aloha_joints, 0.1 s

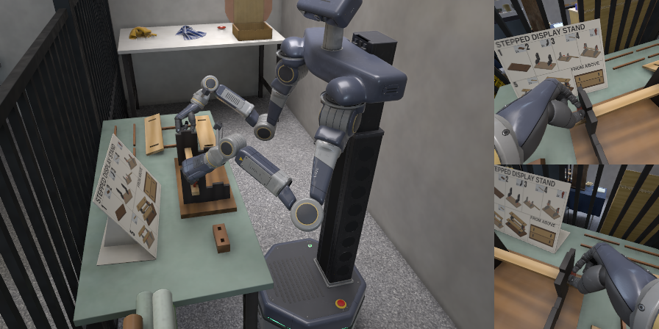R joints 45 25 -21 102 44 -90 3, 493 -257 141, 3 47 -88, 100 -3 2, 0, tips 17 36 124, 16 58 124, 6 44 73, -10 40 65, -21 39 59. L joints 43 46 -75 107 36 -67 58, 502 35 147, 1 -48 -88, -100 3 -3, 0, tips 18 -38 124, 17 -58 125, 7 -44 64, -10 -41 57, -21 -40 52. Torso joints 565. Base. Camera 592 1148 916, -20 -81 -55, -97 24 0
[0.744, 0.805, -1.315, 1.861, 0.627, -1.167, 1.004, 0.00, 0.018, -0.038, 0.124, 0.017, -0.058, 0.125, 0.007, -0.044, 0.064, -0.010, -0.041, 0.057, -0.021, -0.040, 0.052, 0.786, 0.431, -0.374, 1.783, 0.765, -1.579, 0.046, 0.00, 0.017, 0.036, 0.124, 0.016, 0.058, 0.124, 0.006, 0.044, 0.073, -0.010, 0.040, 0.065, -0.021, 0.039, 0.059, 0.565, 0.000, 0.000, 0.000]

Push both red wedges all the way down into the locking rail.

[0.752, 0.788, -1.356, 1.827, 0.615, -1.141, 0.999, 0.00, 0.015, -0.040, 0.123, 0.017, -0.055, 0.124, 0.007, -0.044, 0.064, -0.011, -0.043, 0.056, -0.021, -0.041, 0.053, 0.783, 0.417, -0.380, 1.754, 0.749, -1.562, 0.027, 0.00, 0.016, 0.051, 0.119, 0.018, 0.044, 0.119, 0.006, 0.044, 0.070, -0.010, 0.040, 0.062, -0.021, 0.039, 0.057, 0.564, 0.000, 0.000, 0.000]
